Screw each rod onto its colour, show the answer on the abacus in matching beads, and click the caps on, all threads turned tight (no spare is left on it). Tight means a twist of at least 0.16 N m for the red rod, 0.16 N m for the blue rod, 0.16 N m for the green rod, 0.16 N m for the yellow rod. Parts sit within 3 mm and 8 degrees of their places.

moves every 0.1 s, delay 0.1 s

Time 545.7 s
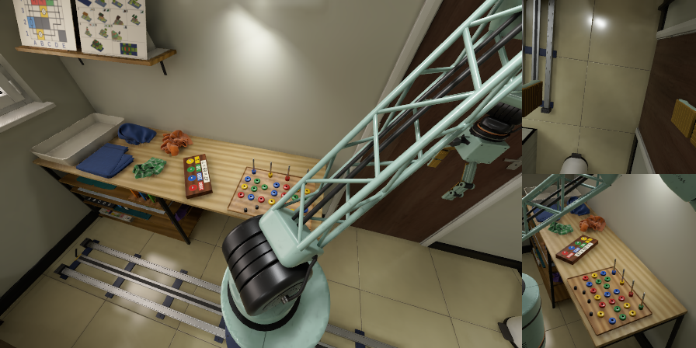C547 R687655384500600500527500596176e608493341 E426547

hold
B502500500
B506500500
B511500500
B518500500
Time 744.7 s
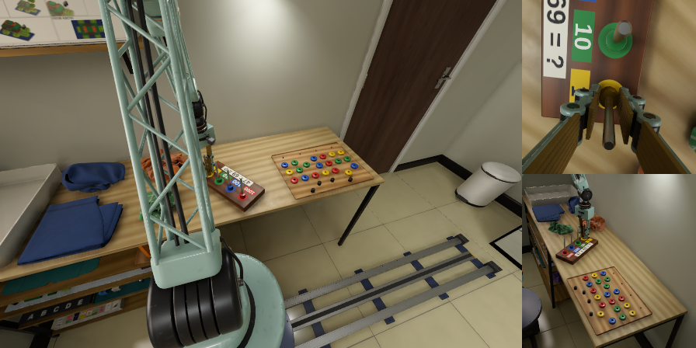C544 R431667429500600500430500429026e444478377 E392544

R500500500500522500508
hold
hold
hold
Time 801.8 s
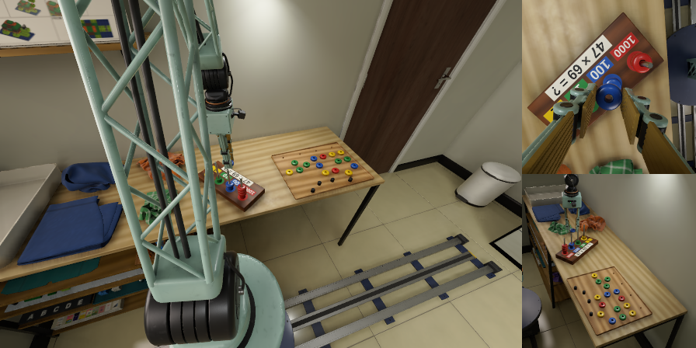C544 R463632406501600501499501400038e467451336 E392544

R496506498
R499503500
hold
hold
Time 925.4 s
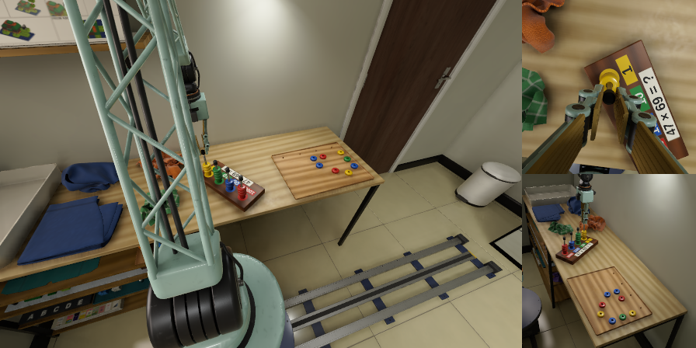C544 R430634429500600500595500530017e450461354 E392544

R501512500
R500513500
R499511500
R500507500
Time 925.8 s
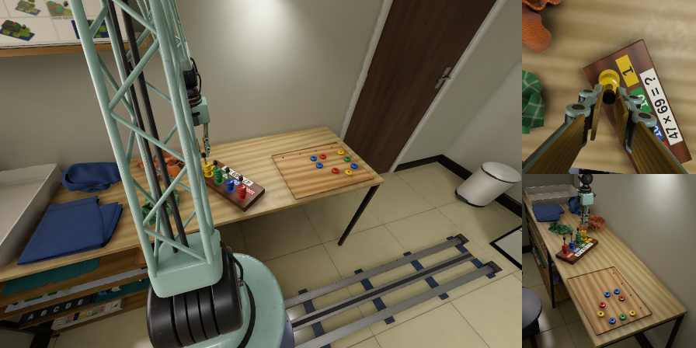C544 R431639429500600500595500530018e450463357 E392544

R500504500
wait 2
R500502500
R500500500500499500516
hold
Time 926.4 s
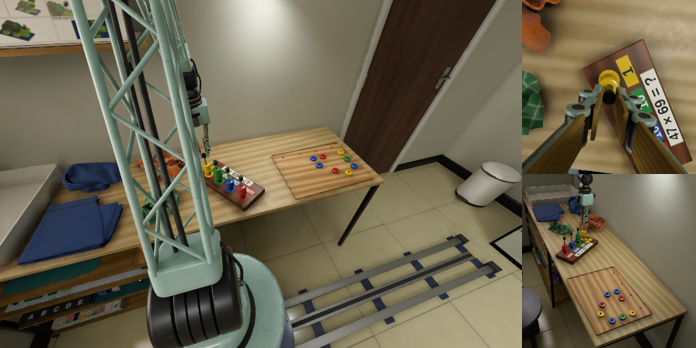C544 R431639430500600500595500530017e450463357 E392544

hold
R500499500
hold
R500496500
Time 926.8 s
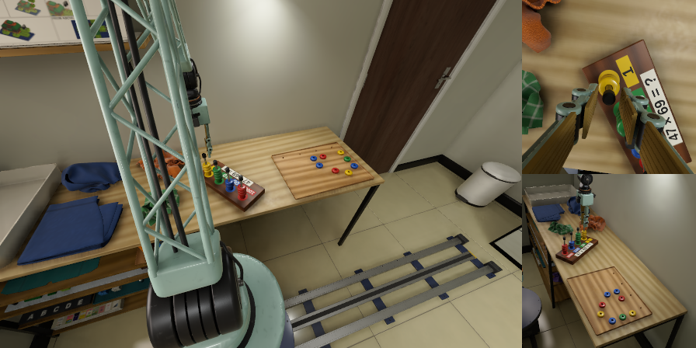C544 R431639429500600500595500531034e450463357 E392544

R500490500500501500526
R502477500
R507464502500500500500
R520458508
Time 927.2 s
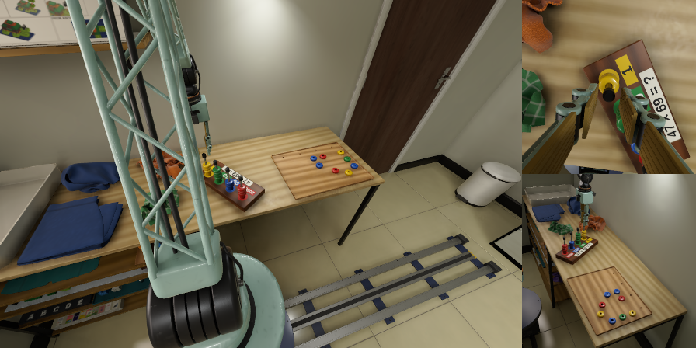C544 R431635429500600500595500530034e451461354 E392544

R533459514
R543466517
R546473518
R542484517
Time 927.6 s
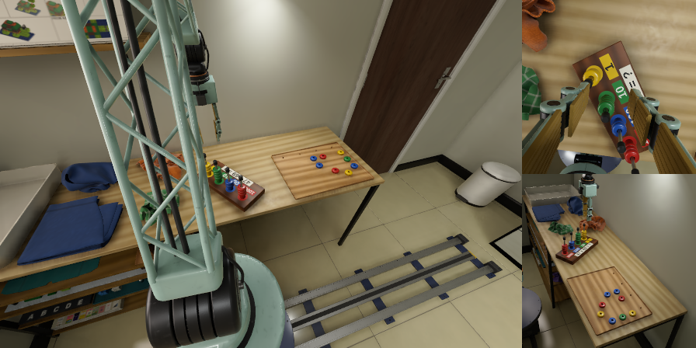C544 R443618434499600501595501530060e459456346 E392544

R535493513
R523500509
R513505505
R505505502
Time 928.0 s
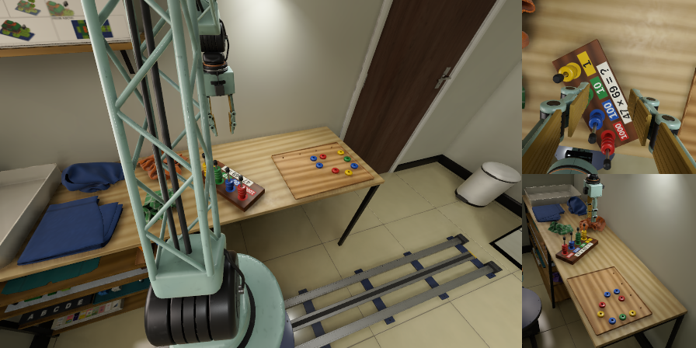C544 R457613440498600500595502530060e465456347 E392544

hold
hold
hold
hold
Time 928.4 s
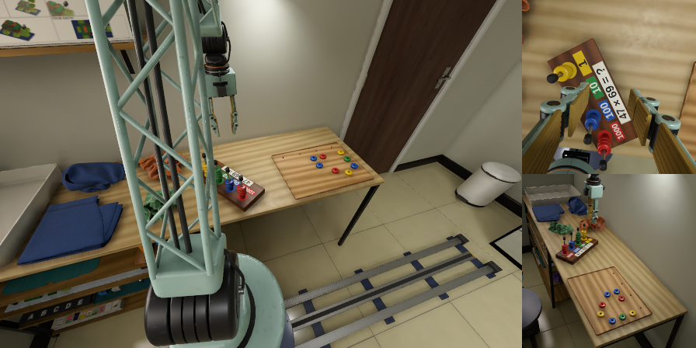C544 R459615440499600500595500530060e466457348 E392544

hold
hold
hold
hold
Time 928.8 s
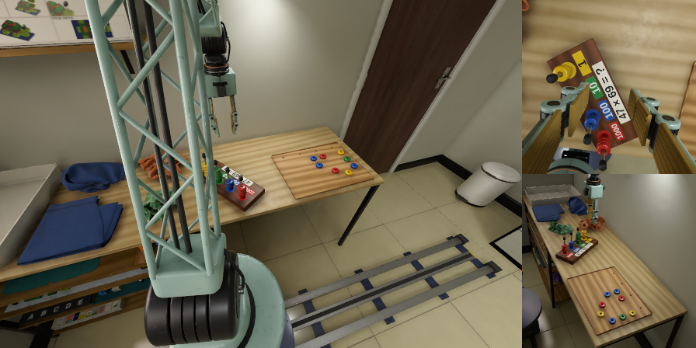C544 R459615440500600500595500530060e465457348 E392544

hold
hold
hold
hold
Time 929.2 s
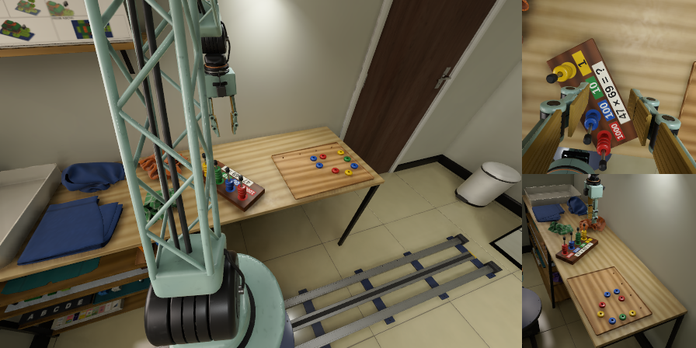C544 R459615440500600500595500530060e465457348 E392544

done
